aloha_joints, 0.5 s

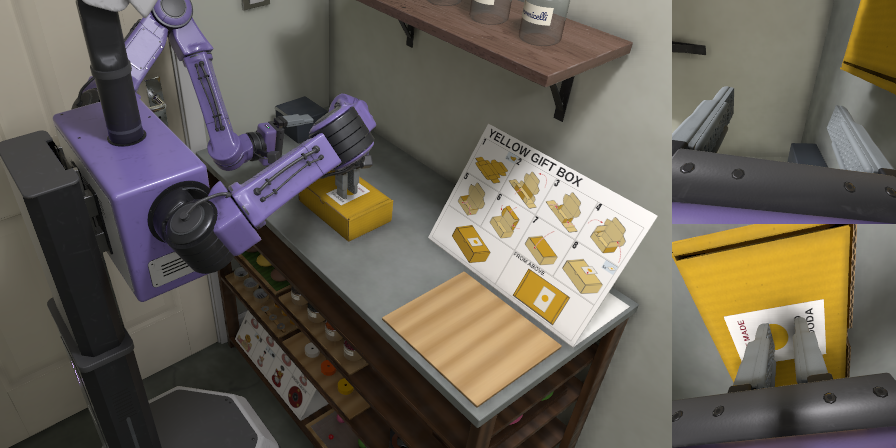R joints 114 8 53 79 -36 -77 -15, 536 -18 76, 1 0 -100, -100 -4 -1, 22. L joints 129 23 29 137 -28 102 20, 513 135 156, 99 -6 -14, -13 4 -99, 94. Torso joints 729. Base. Camera -228 -1040 980, 46 64 -62, 82 -58 1
[2.245, 0.410, 0.506, 2.399, -0.491, 1.783, 0.342, 0.99, 1.998, 0.135, 0.927, 1.383, -0.620, -1.344, -0.254, 0.24, 0.729, 0.000, 0.000, 0.000]

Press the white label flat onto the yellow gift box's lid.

[2.247, 0.411, 0.502, 2.397, -0.494, 1.780, 0.342, 0.99, 2.028, 0.150, 0.918, 1.455, -0.620, -1.321, -0.229, 0.23, 0.728, 0.000, 0.000, 0.001]
